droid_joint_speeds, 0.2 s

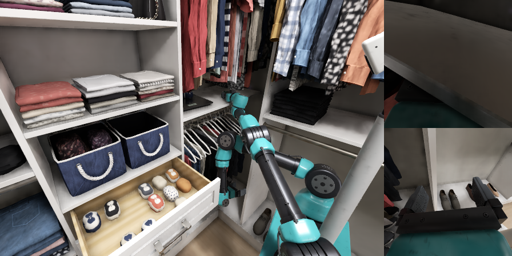R joints 0 80 114 -58 96 5, 404 -289 660, -48 -87 -7, -85 44 30, 94. L joints -51 81 33 -117 17 106, 677 -551 1215, 79 -61 -5, 61 79 0, 59. Camera 132 618 1572, 53 -72 -45, -80 -60 0

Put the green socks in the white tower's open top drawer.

[0.00, 0.00, 0.00, 0.00, 0.00, 0.00, 0.00, 0.02, -0.47, 0.85, -0.78, 0.20, 0.83, 0.41]
